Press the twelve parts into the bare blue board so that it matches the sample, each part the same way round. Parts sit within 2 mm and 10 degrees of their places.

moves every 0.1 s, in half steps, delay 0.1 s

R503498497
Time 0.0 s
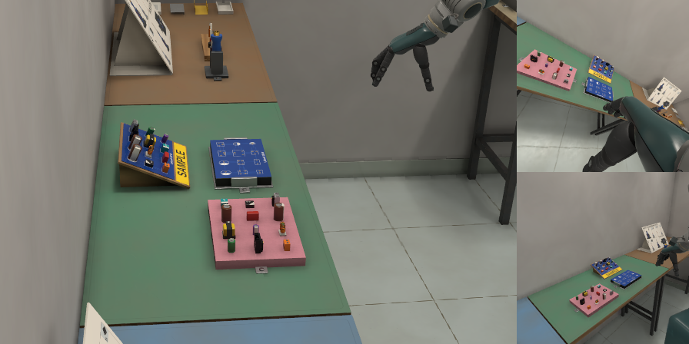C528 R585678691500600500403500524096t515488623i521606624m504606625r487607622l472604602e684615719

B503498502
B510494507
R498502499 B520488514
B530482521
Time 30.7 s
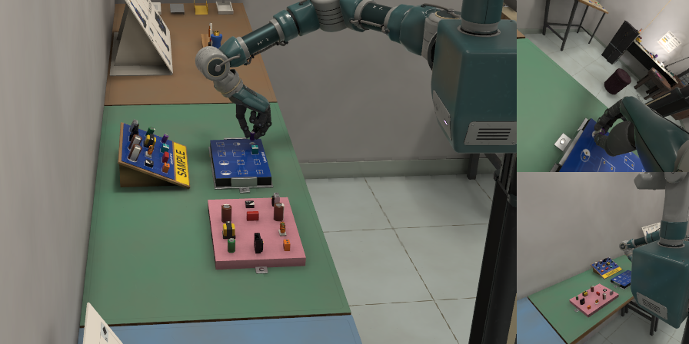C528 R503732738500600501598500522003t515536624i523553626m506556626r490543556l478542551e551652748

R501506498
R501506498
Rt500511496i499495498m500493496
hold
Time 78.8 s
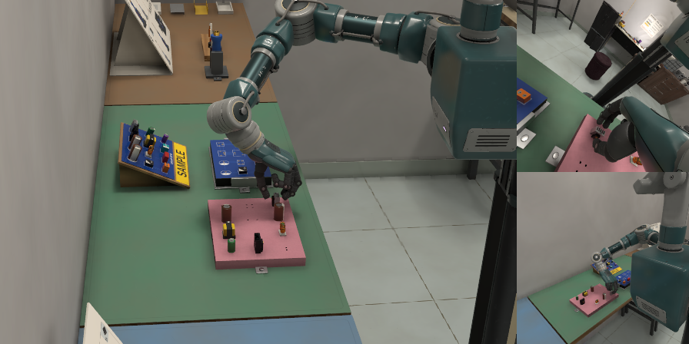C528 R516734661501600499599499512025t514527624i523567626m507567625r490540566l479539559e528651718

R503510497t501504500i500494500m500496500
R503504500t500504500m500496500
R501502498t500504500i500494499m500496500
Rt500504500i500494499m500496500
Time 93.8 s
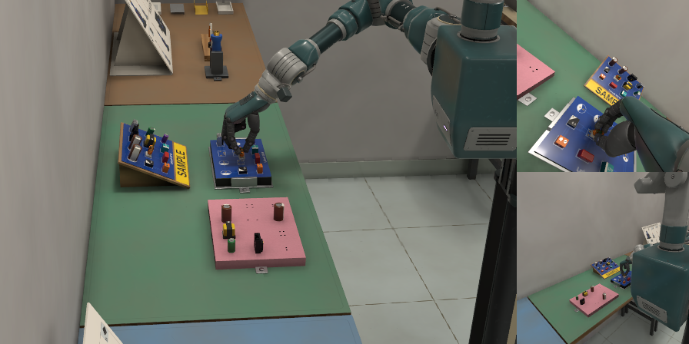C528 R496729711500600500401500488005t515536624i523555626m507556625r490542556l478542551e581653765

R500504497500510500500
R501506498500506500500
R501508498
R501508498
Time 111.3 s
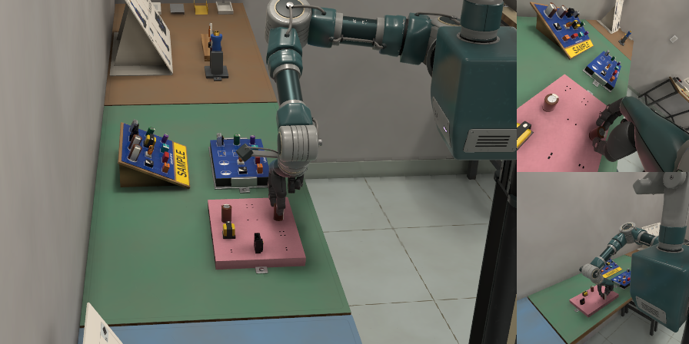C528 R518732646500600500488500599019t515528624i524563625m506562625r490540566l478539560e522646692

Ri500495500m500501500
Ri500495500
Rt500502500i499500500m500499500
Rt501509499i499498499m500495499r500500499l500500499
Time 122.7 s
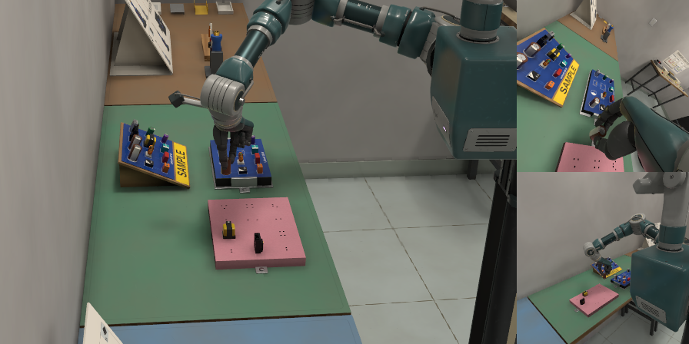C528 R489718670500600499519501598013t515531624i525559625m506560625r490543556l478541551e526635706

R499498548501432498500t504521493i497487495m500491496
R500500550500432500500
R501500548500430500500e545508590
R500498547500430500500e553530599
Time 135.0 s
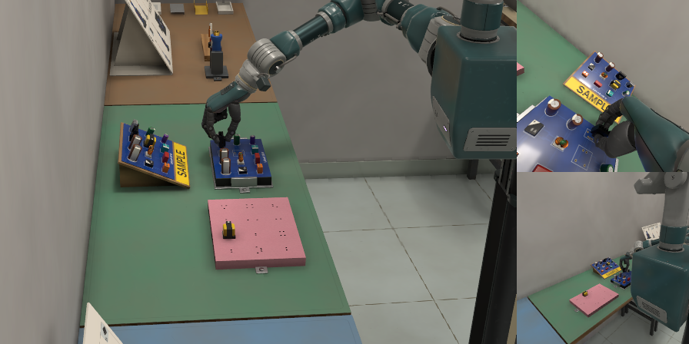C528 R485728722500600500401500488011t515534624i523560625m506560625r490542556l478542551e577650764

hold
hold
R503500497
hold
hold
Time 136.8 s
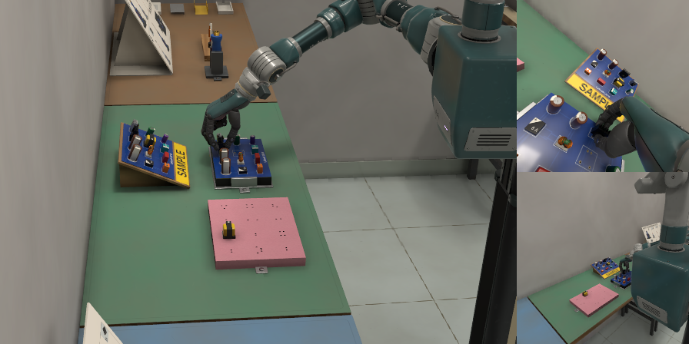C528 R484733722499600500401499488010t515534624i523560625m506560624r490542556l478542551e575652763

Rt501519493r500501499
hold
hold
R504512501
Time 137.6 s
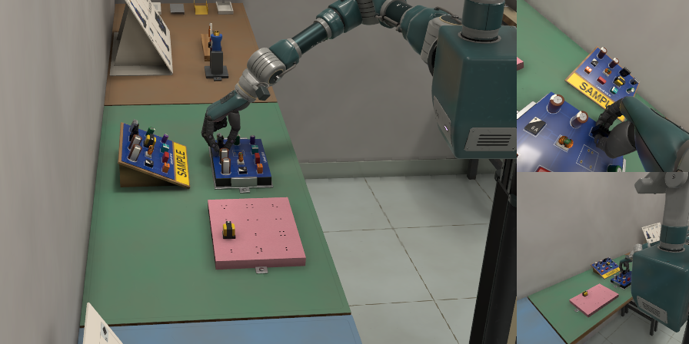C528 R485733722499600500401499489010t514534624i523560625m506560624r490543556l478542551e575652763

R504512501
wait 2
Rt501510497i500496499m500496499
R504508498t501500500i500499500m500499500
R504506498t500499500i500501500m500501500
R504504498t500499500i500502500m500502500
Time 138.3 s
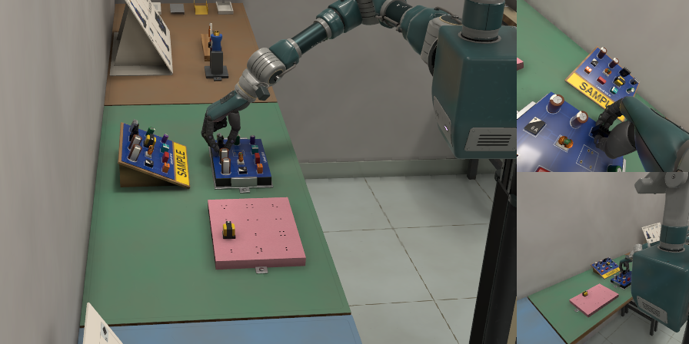C528 R484733722500600500401500489012t514533624i523560625m506560624r490543556l478542551e575652763

R506500500t500499500i500503500m500503500
R506494500t500499500
R504490498
R504486493t500499500
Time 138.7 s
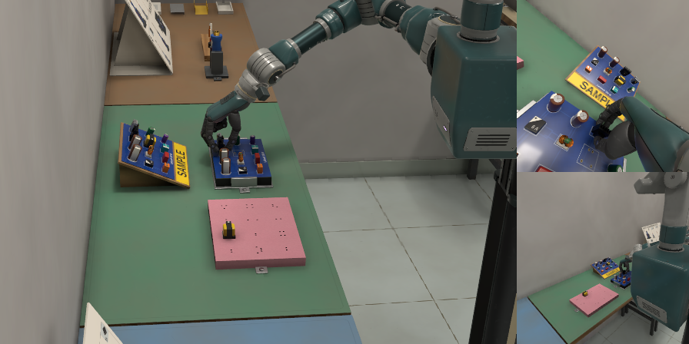C528 R485734722500600500401500489016t514531624i523562625m506563624r490543556l478542551e575652763

R504474477
R505464457t500498500i500502500m500501500
R506460427t500493500i500507500m500507500r500499502l501498502
R508466400t501493500r500498506l500498505
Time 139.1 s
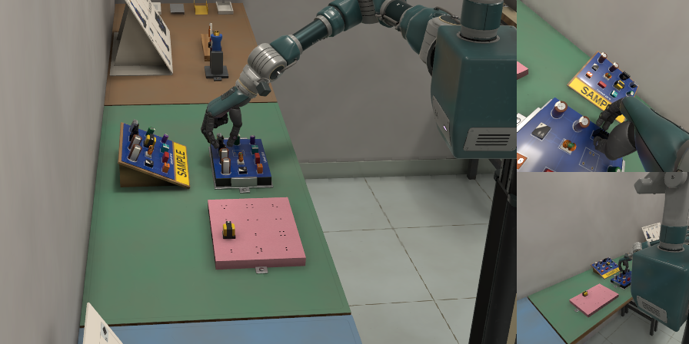C528 R485729718500600500401500489018t514530624i523563625m506563624r490543556l478542551e575651763

R509478383t501494500r500499505l500499504
R511490378i500502500r500499503l500499503e427490460
R510496376502498501500r500498503l500500502e419488450
R510498376r500498504
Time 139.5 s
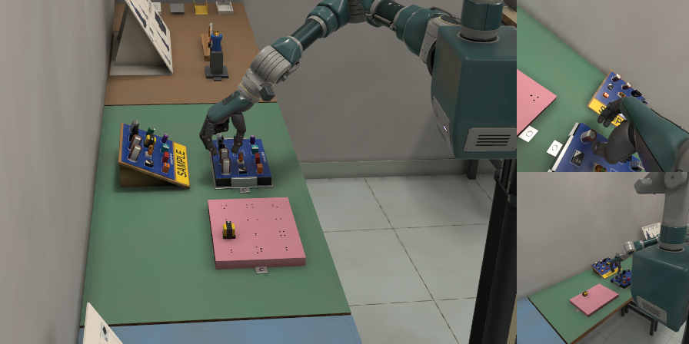C528 R487724694500600500401500489032t515523624i523570625m506570625r490541561l478540555e563649757

R512500377m500501500r500499503l501500502
R512500377r500500502l501500502
R510500376r500501501
R510500376r500501501l500500502e425500409
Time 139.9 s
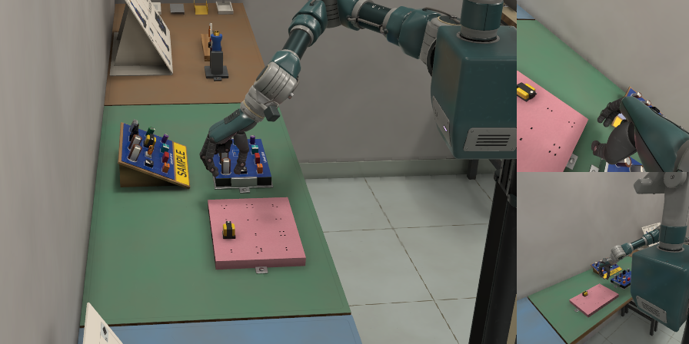C528 R489724667500600501401500488033t515523624i523571625m506571625r490539565l479539558e545649743

R510504376
R511506381
R509514396
R508520416
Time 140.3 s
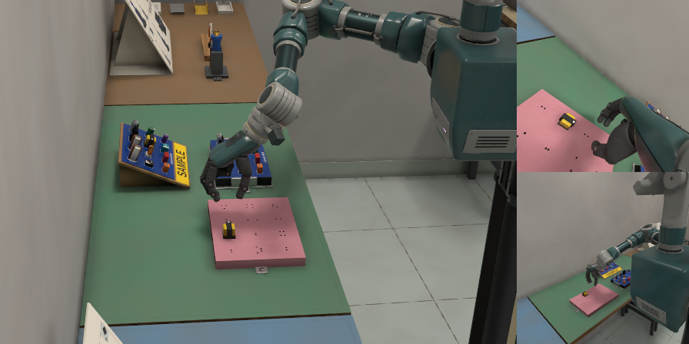C528 R491725644500600500401500488033t515523624i523571625m506571625r490540566l479539559e530650722

R507520445
R505516473
R502512491
R501508498
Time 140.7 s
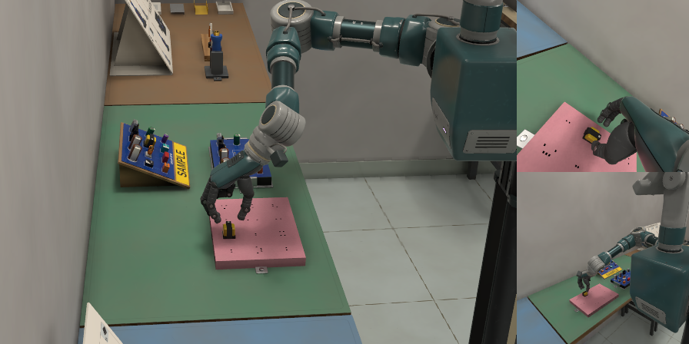C528 R492729628500600500401500488033t515523624i523571625m506571625r490540566l479539560e525654710

hold
hold
hold
R501502498
R501506498
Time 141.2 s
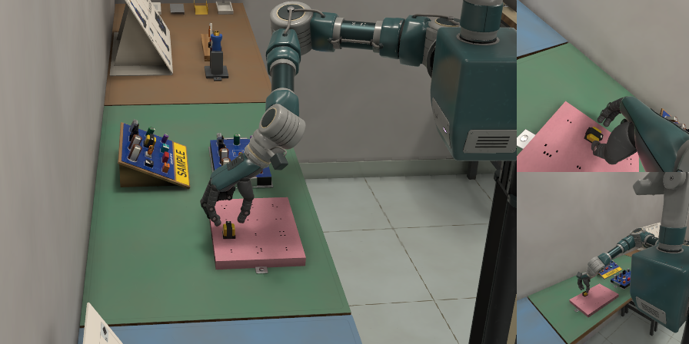C528 R492730628500600500401500488033t515523624i523571625m506571625r490540566l479539560e525655710

R503512497
R503516497
R503516500
R503512500t500502500i500499500m500498500
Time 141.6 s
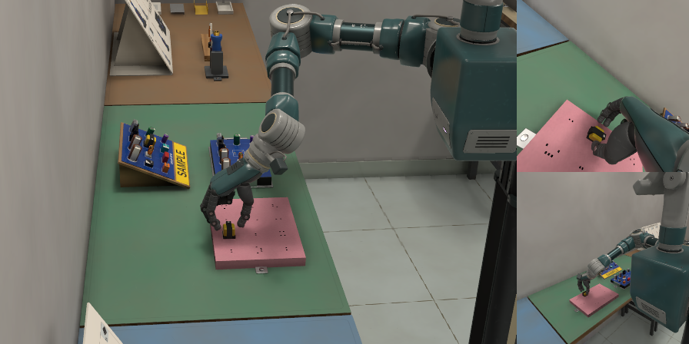C528 R492733628500600500401500488033t515523624i523571625m506571625r490540566l479539560e525656709

R501508498t500504500i500496500m500496500
Rt500504500
R501502498t500504500i500496500m500496500
Rt500504500i500496500m500496500
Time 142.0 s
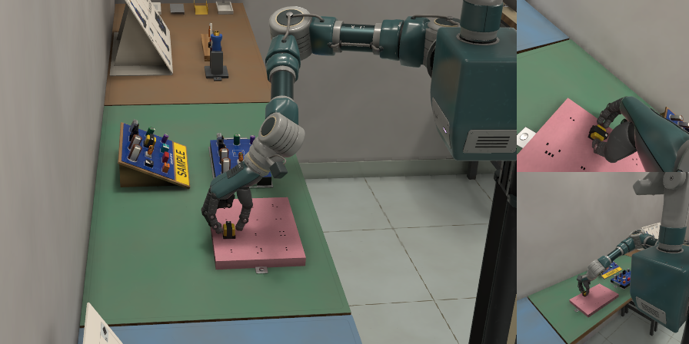C528 R492735628500600500401500488026t515526624i523567625m506568625r490540566l479539560e525658709

hold
Rt500501500i500496500m500496500
Rt500502499i500499500m500499500
Rt501511497i499496499m500496499r500500498l500500498
R504498498t502520494i499493497m500494497r500500497
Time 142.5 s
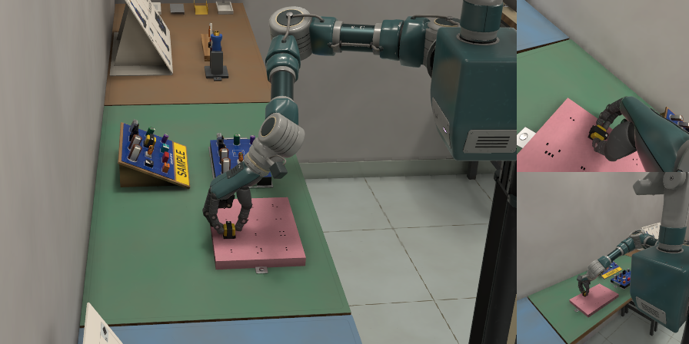C528 R492735628500600500401500488022t515527624i524564625m506564625r490540566l479539560e525658709

R503494497t502521493i499491497m499492496l501500497
R501486498i499490497m499491496r500500497
R502472507499506502500t501519494r500500497l501501498
R504458517499516502500l501501498
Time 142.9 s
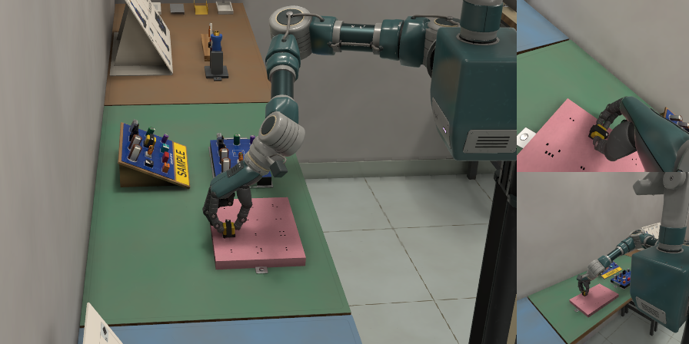C528 R492734628500600500401500488019t516531624i524564625m506564625r490540563l479539557e525657709

R504448532500532500500r500500497l500500498
R504448548500548500500l500500498
R503460562502562501500r500501497l500500498
R503474571502568501500
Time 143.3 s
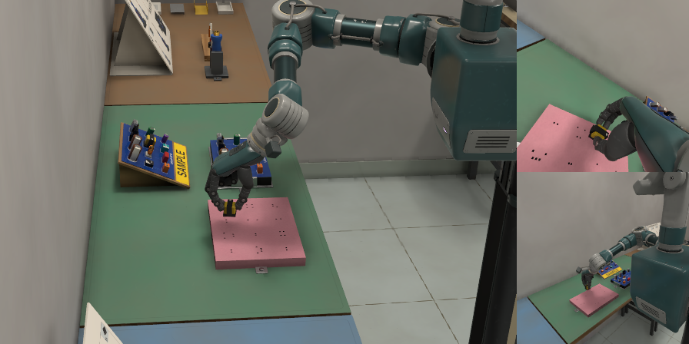C528 R492725633500600499400500506019t515530624i524564625m506564625r491540560l479540554e526652713

R505486572501570498500l500501498
R505494572501572498500r499501499
R504498574500572500500e504504511
R505500575500572500500
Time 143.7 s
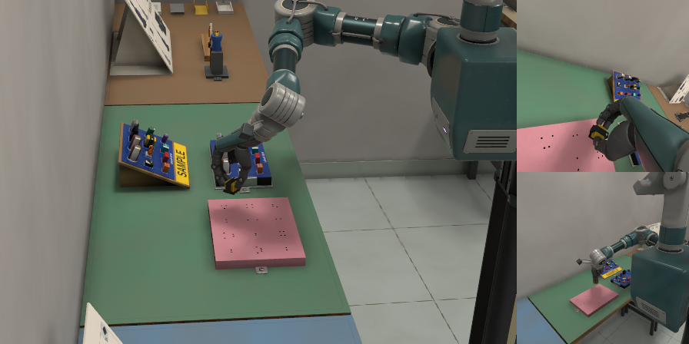C528 R493720650500600500419500559019t515530624i524564625m506564625r490541557l479541552e527652716

R505500575501572498500r500501499l500501499
R504502574501572498500
R505500572503572500500
R505498572502570501500
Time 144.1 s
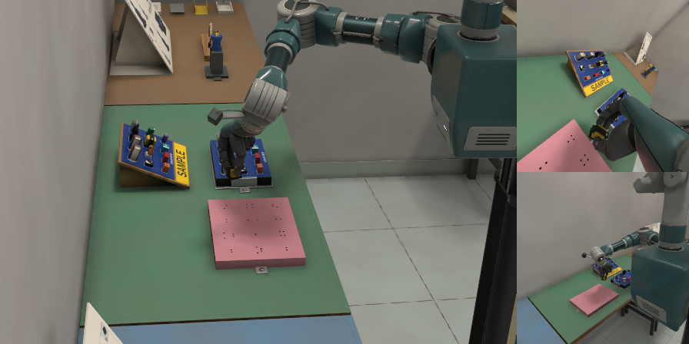C528 R493720665500600499454501589019t515530624i524564625m506564625r490542556l478542551e529654720

R505498572500570500500
R505498575500572500500
R505498572501570498500
R506500570501570498500
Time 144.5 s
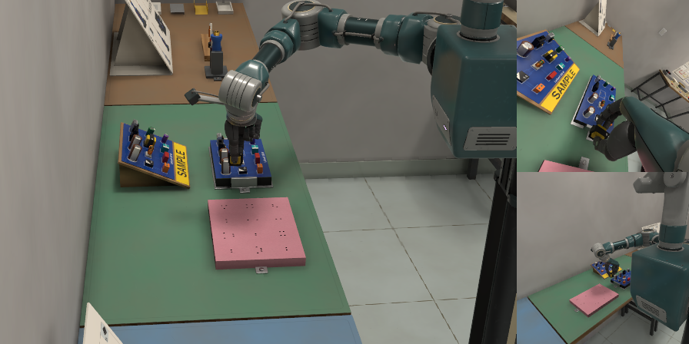C528 R494720683500600500514500599019t515530624i524564625m506564625r490542556l478542551e533657726

R503498571502570501500
R505498572502570501500
R505498572500570500500
R505502572500570500500
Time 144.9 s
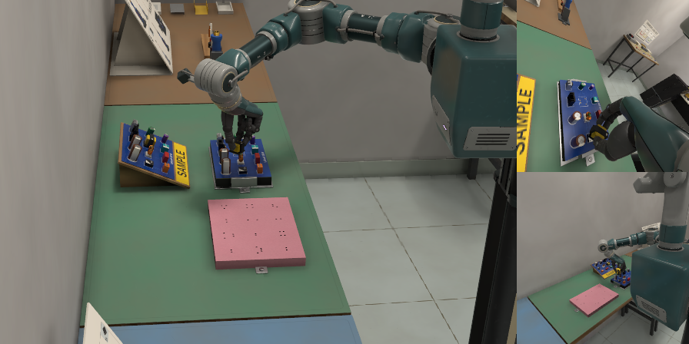C528 R494720699500600500562500579019t515530624i524564625m506564625r490542556l478542551e537655733

R505510572500570500500
R505518569500568500500
R504526561500558500500
R504530548502548501500
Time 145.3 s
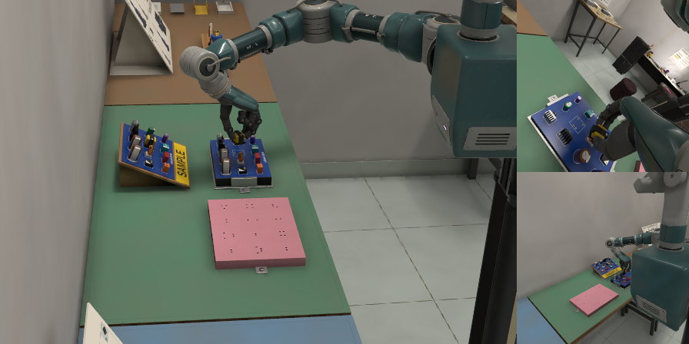C528 R495722713500600500591500542019t515530624i524564625m506564625r490542556l478542551e542657739

R504528529502532501500e496458499
R503522515499516502500
R501510508
R503508503
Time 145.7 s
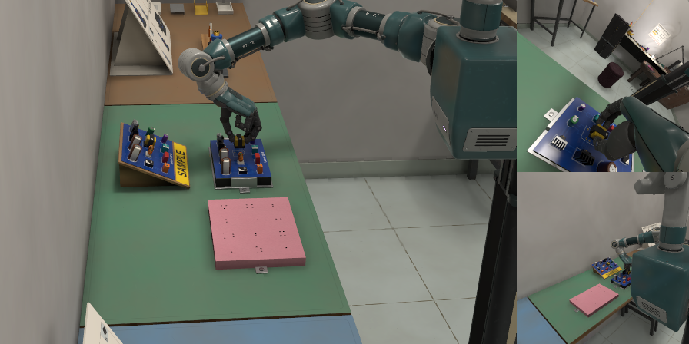C528 R495729723500600500599500512019t515530624i524564625m506564625r490542556l478542551e542654740

hold
R503500497
hold
Re492484488
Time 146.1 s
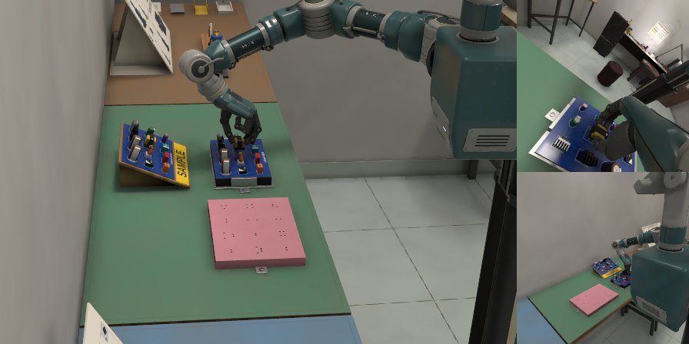C528 R495730723500600500599500512019t515530624i524564625m506564625r490542556l478542551e542654740

Re492484488
hold
Re492488491
Re492488491
Re492488491
Re492488491
Re492488491
Re492488491
Rt502518494i498489496m500490496r500501500e492488491
Re492488491
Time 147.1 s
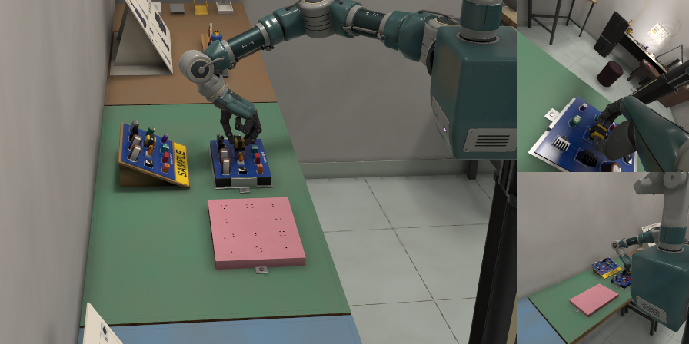C528 R495730723500600500599500512019t515530624i524564625m506564625r490542556l478542551e542654740

Re492488491
Re492488491
Re492488491
Re492488491
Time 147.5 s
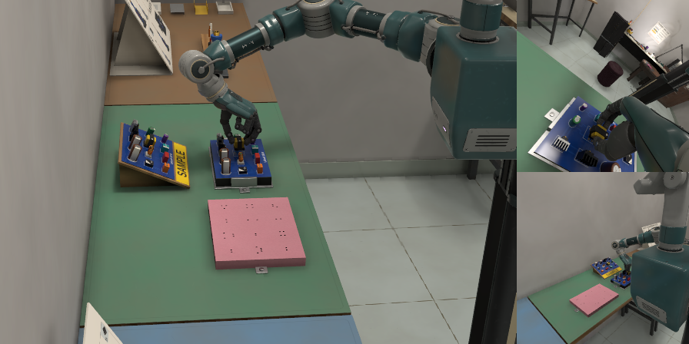C528 R495730723500600500599500512018t515530624i523564625m506564624r490543556l478542551e542654740

hold
R501498498
R502500501
R502502501
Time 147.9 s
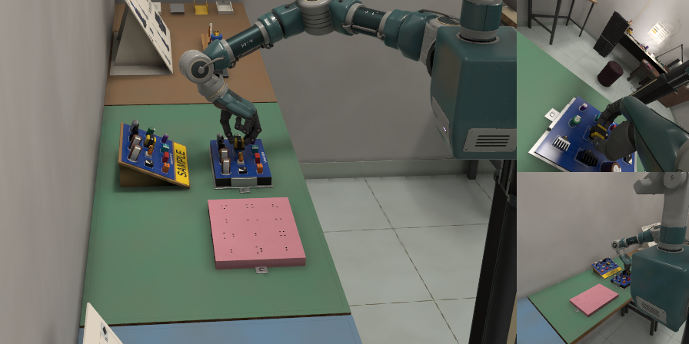C528 R495730723500600500599500512019t515530624i523564625m506564624r490543556l478542551e542652739

R501504498
R501506498
R501508498
R504508498
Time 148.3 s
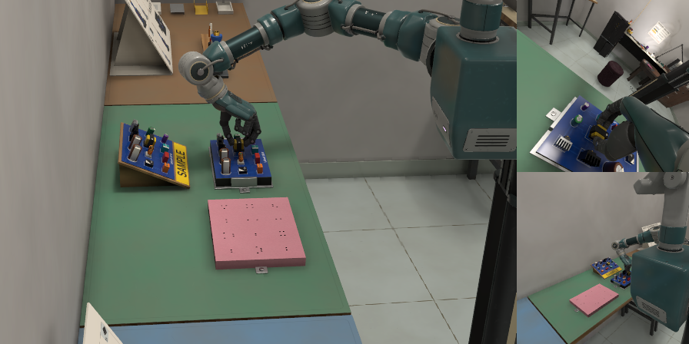C528 R495731724500600500599500512019t515530624i523564625m506564624r490543556l478542551e541652739

R504510498
R503512500
R501512498t502519494i499490497
R501512498
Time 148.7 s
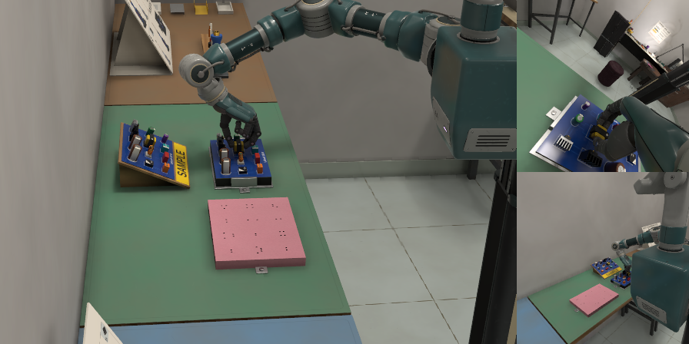C528 R495733724500600500599500512018t515530624i523563624m506563624r490543556l478542551e541653739

hold
hold
R503508500
hold
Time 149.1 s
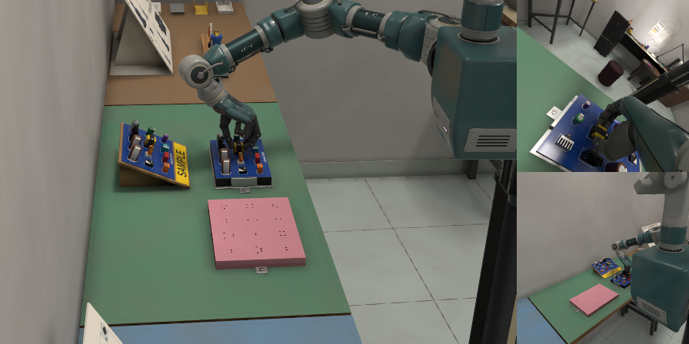C528 R495733724500600500599500512018t515530624i523563625m506563624r490543556l478542551e541653739

R503506500
R503508500
R503510500
R503512500
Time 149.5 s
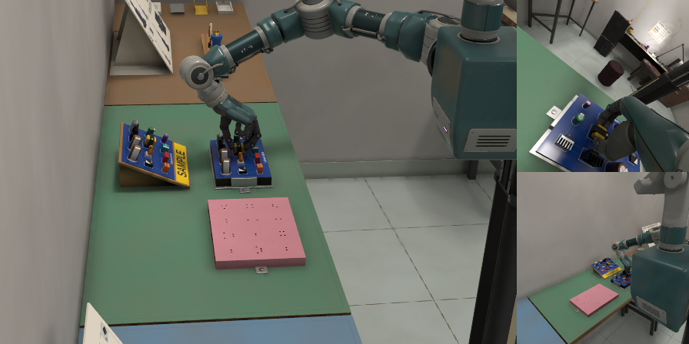C528 R495734723500600500599500512018t515530624i523563625m506563624r490543556l478542551e541654739

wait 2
R503510500t501510498i500495499m500496499
R503506500t500499500i500499500m500499500
R503504500i500501500m500501500
R503500500t500499500i500502500m500502500
R501496498t500499500i500502500m500502500
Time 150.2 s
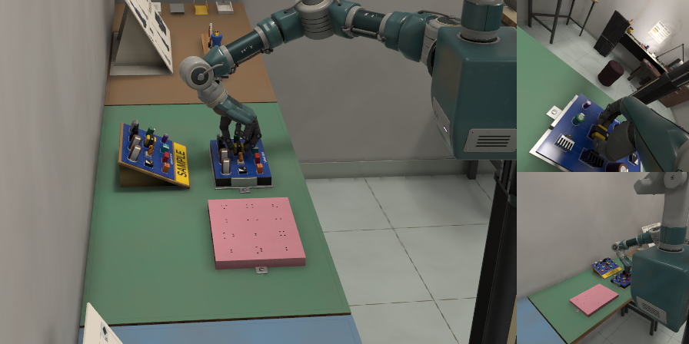C528 R495734724500600500599500512021t515528624i523564625m506564624r490543556l478542551e541654739

R503492497t500499500i500502500m500502500
R504488498t500499500
R504484498t500498500r500499502l500499501
R501472498
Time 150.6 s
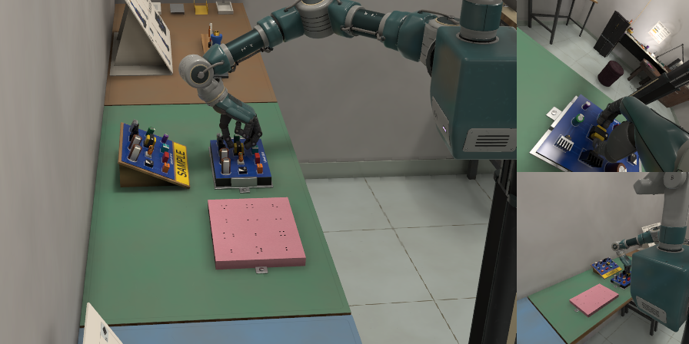C528 R495733724500600500599500512025t514527624i523567625m506567624r490543556l478542551e541653739

R501456498t500497500i500502500m500502500
R503444497t501491500i500509500m500509500r500498503l500500501
R504440495t501486501i500514501m500515501r500497504l501499505
R510438488t500483500i501518500m500518501r500499506l500499504
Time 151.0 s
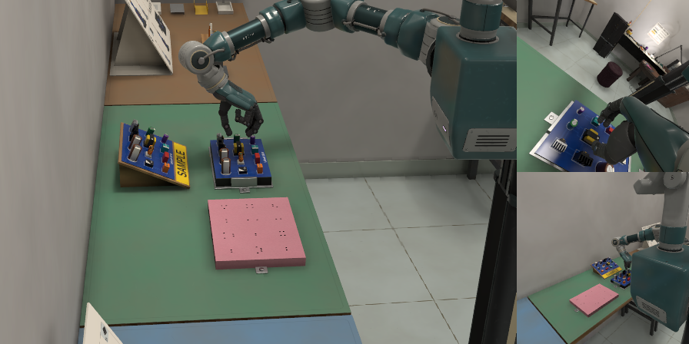C528 R495725724500600500599500512032t515523624i523570625m507570624r490542558l478541552e543650741

R516438474t500482500i501518500m500518501
R527438455t500487500i500513500m500513500r500501503l500500502
R539440438i500507500r500500502e509458502
R546452426e504454495
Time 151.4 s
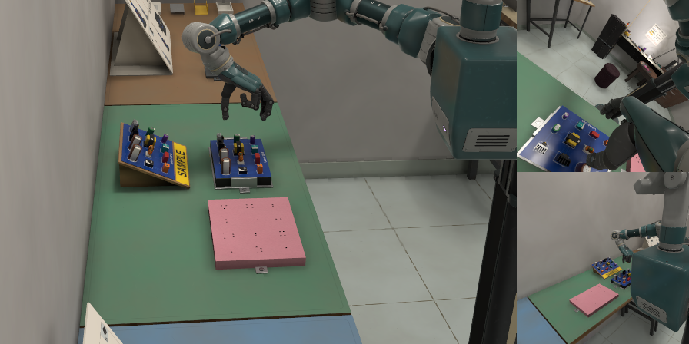C528 R499710717499600500599501512077t515501624i524593625m507593625r490541565l478540557e545644743

R546466424501500498500l500500502e501468493
R543482429
R539492438
R526498457l501499501
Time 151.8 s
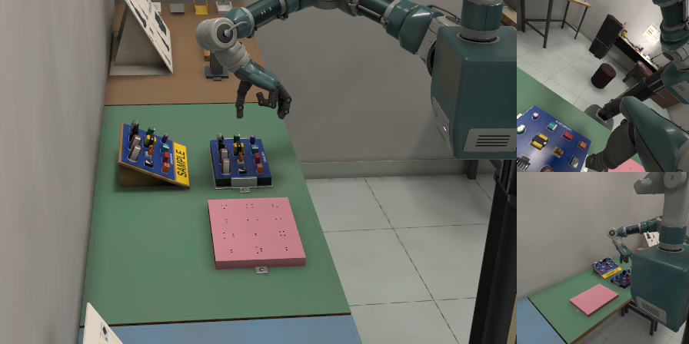C528 R507703703500600501599500512079t515500625i524594625m507594625r490540566l478540559e546637742

R516500474
hold
hold
hold
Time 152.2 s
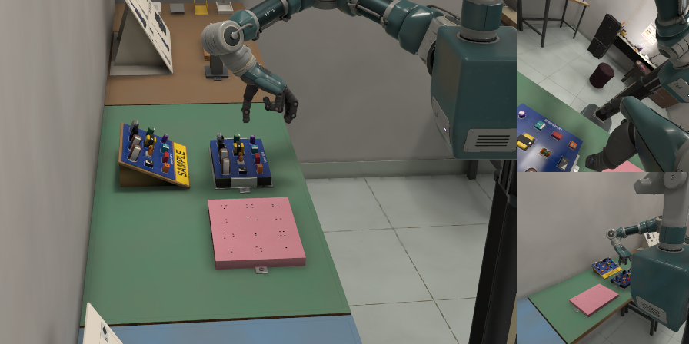C528 R511703697500600500599500512079t515500625i524594625m507594625r490540566l479539560e545637741

hold
hold
hold
hold
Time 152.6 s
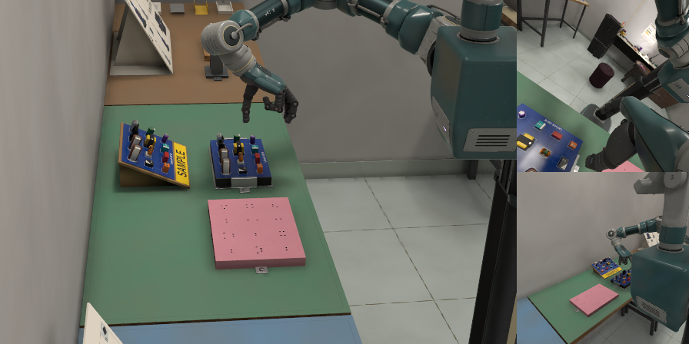C528 R511703697500600500599500512079t515500625i524594625m507594625r490540566l479539560e545637741

hold
hold
hold
hold
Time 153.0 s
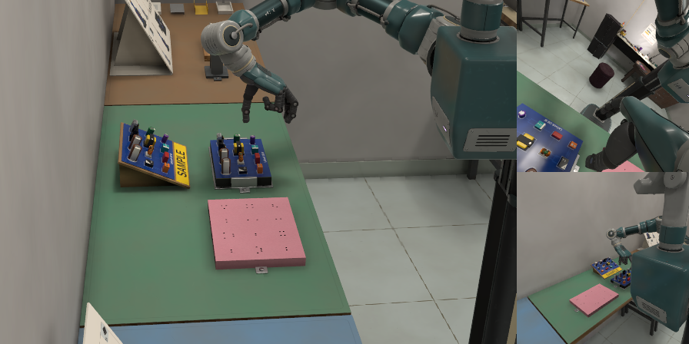C528 R511703697500600500599500512079t515500625i524594625m507594625r490540566l479539560e545637741

done
